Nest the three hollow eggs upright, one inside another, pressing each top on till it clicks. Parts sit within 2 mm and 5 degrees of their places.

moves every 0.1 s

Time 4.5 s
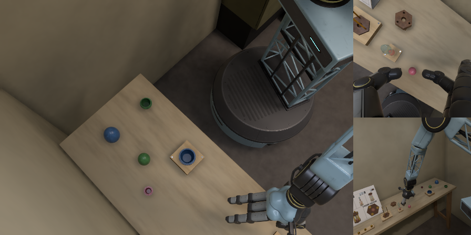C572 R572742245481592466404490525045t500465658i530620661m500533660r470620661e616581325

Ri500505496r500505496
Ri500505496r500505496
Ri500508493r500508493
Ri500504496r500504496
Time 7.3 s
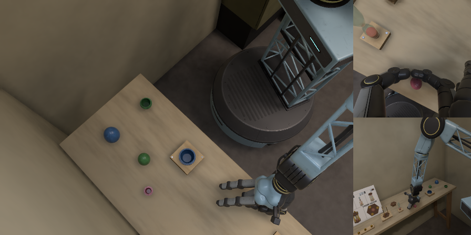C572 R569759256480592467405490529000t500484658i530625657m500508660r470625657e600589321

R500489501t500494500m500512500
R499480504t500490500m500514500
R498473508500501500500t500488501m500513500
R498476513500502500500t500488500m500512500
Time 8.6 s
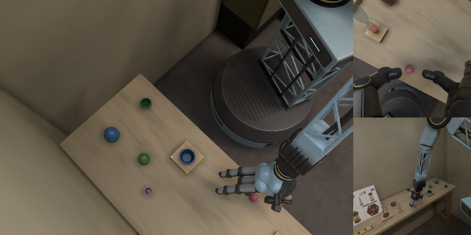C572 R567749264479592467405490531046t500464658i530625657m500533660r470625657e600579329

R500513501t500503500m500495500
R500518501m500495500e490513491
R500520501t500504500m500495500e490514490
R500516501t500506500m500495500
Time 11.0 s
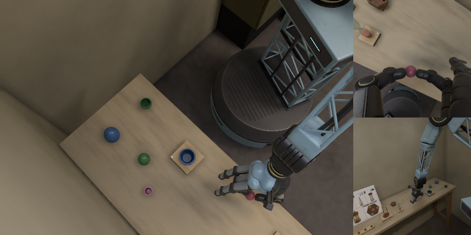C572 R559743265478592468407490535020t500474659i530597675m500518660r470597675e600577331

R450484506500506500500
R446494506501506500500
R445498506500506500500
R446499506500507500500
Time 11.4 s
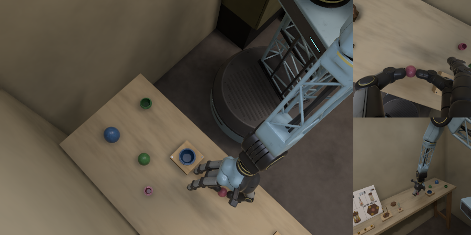C572 R535741268475592470411490544020t500474659i530595676m500518660r470595676e591577334

R445499507500507500500
R447500506500507501500
R446500506500507501500
R446500507500507500500
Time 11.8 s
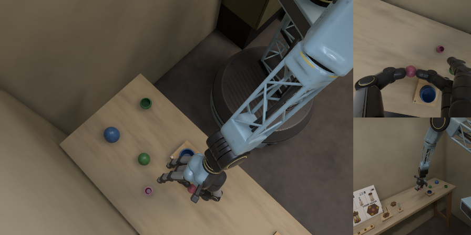C572 R512741270472592474416490553020t500474659i530595676m500518660r470595676e582581333

R446500507500506500500
R446502507500505501500
R451505505499505501500
R457509505499504500500
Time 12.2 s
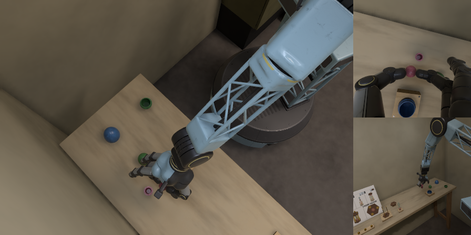C572 R492742272470592476420490559020t500474659i530595676m500518660r470595676e571588332

R468513504
R479516503500502501500
R490514501
R498509499
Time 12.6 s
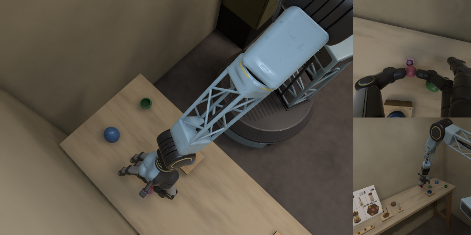C572 R482749273469592477422489561020t500474659i530595676m500518660r470595676e564595331

R500504501
R500502501
hold
hold
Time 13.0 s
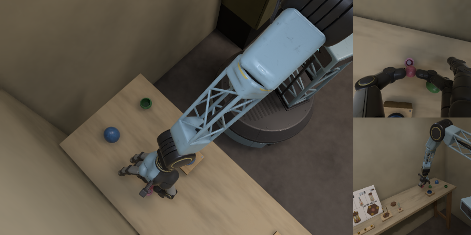C572 R482749273469592477422489561020t500474659i530595676m500518660r470595676e563595331

R500499500
hold
R500500499t500506497m500490496
R496501493t500509496i500501500m500487494r500501500
R493503488m500486493
R493508489t500510495i500500501r500500501
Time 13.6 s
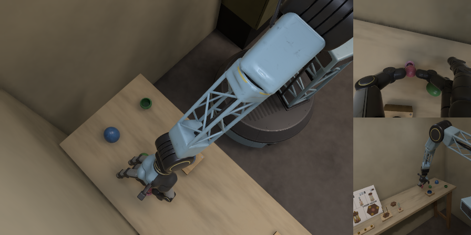C572 R480750271469592476422490561020t500474659i530596675m500518661r470596675e563598329

R496512494i500499501r500499501
R498511498
R499508499
R500506500
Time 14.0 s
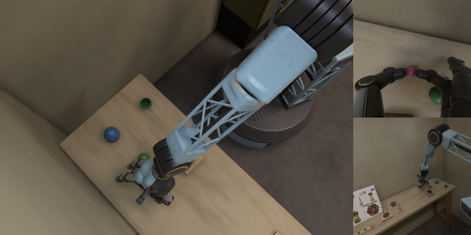C572 R479755269469592477422489561020t500474659i530596676m500518661r470596676e562602327

R500505500
R500506500
R500508500
R500510500
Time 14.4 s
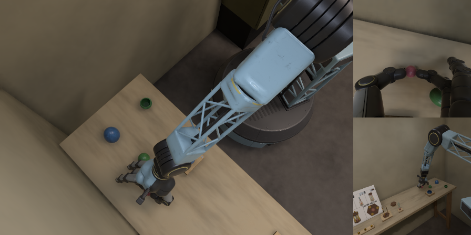C572 R479756269469592476422489561021t500475658i530595676m500519660r470595676e561603327

R500511501
hold
hold
R500505501
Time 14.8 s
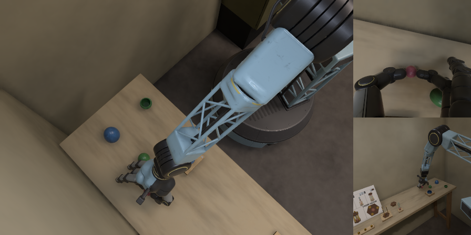C572 R479756269469592476422489561021t500475657i530595676m500519660r470595676e561603327

R500499501t500508498i500499500m500486495r500499500
R500493501t500507498m500488496
R501486502
R501476509499502500500t500507497m500490495
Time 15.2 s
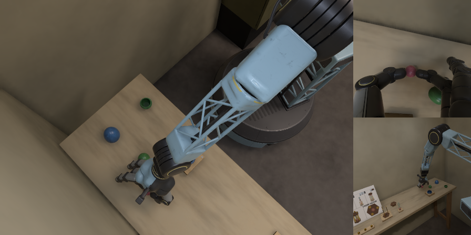C572 R479753269469592476422489561020t500474659i530594676m500518661r470594676e562600328

R500471518499504500500
R499474533500506499500
R500482545500507499500t500506497
R500491551500508499500m500491496
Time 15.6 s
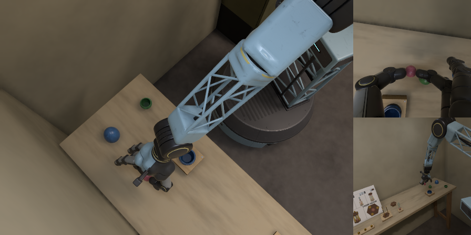C572 R479743282468592478427490568020t500474659i530594676m500518661r470594676e564589336

R500497553500509499500
R500500553500509499500
R500501553500509499500
R500500553500509499500
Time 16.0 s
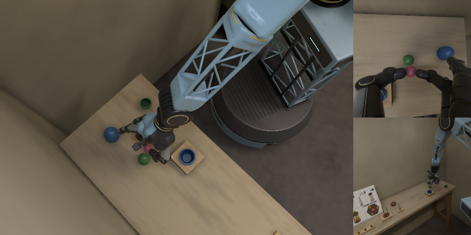C572 R479742305466592482437492577020t500474659i530594676m500518661r470594676e559581347

R501500552500510499500
R500500553500510499500
R500501553500509499500
R500502551500507500500
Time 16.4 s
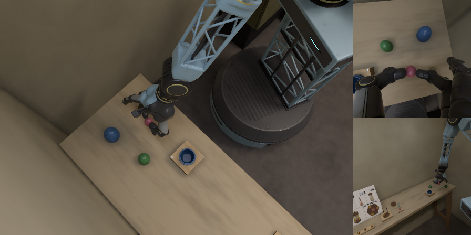C572 R479742328464592486448493585020t500474659i530594676m500518661r470594676e553575360

R500503547500506500500
R500503540500505499500
R500505533500504499500
R500507522
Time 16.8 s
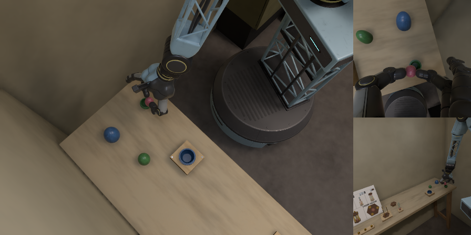C572 R479743344463592488454493589020t500474659i530594676m500518661r470594676e546573374

R500508514
R500505507
R500502502
R500501500
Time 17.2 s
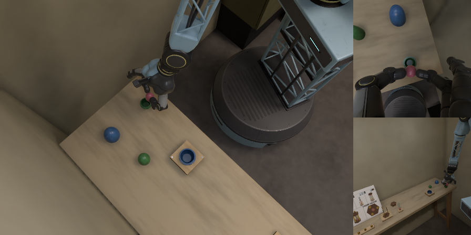C572 R479745350464592489455493589020t500474659i530594676m500518661r470594676e543574378

R500501500
hold
hold
R495500497
